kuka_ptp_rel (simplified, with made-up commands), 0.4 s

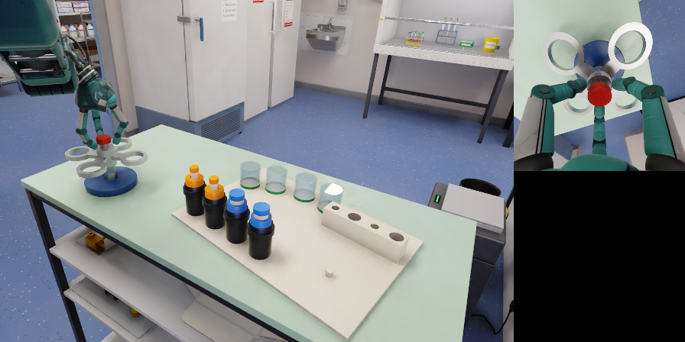R joints -52 52 43 -39 -108 -76, 457 376 139, 0 0 -100, -50 87 0, 45, tips 0 -31 152, 27 16 152, -26 15 152. Torso joints 829. Base. Camera -122 -372 528, 79 39 -48, 46 -89 3

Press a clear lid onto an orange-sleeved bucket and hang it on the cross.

PTP_REL {A1 0.26, A2 -0.86, A3 9.29, A4 -2.27, A5 -5.30, A6 -7.14}
GRIP(47.7)
SET_thumb({thumb_x 0.0, thumb_y -0.9, thumb_z 0.0})
SET_index({index_x 1.0, index_y 0.7, index_z -0.1})
SET_middle({middle_x -1.8, middle_y 1.4, middle_z 0.0})
